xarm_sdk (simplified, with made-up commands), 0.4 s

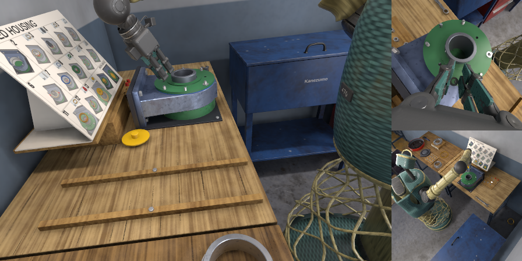R 688 -156 1018, -33 -38 -87, -74 67 -1, 19. Base. Camera 481 559 1266, 14 -82 -55, -99 -11 -9
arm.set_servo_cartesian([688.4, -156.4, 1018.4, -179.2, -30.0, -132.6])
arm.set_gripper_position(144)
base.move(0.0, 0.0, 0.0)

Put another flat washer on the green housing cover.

arm.set_servo_cartesian([680.2, -145.7, 1008.0, -179.8, -29.5, -129.3])
arm.set_gripper_position(105)
base.move(0.0, -0.1, 0.0)
